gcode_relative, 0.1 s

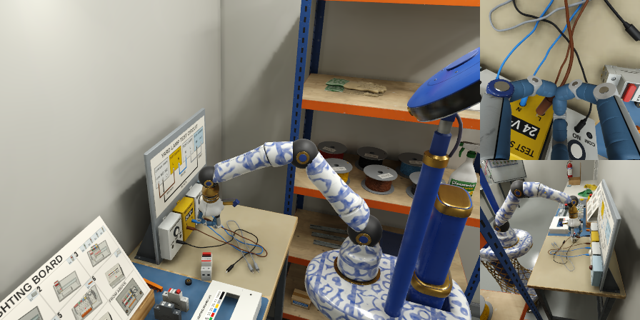R 602 29 126, 5 -21 -98, 11 97 -20, 0, tips 0 -13 132, 1 1 132, -8 4 132. Base. Camera 119 1094 1013, 30 -84 -46, -94 -34 1

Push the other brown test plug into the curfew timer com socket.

G91 G1 X-2.8 Y24.5 Z-1.0 A-2.2 B-0.4 C2.6 S3.9
